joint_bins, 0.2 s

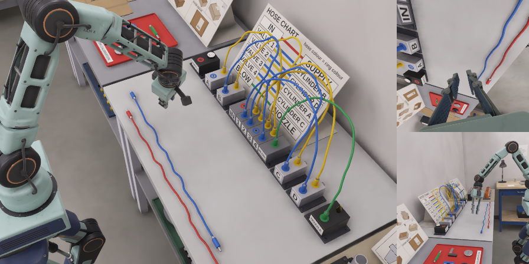R joints -19 28 -12 111 47 41 33, 508 189 103, 10 41 -90, -86 -43 -29, 24. Torso joints 376. Base. Camera 149 -757 1121, 29 58 -76, 90 -44 0

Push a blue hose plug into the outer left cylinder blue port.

132 132 136 134 148 133 134 46 128 128 128 128
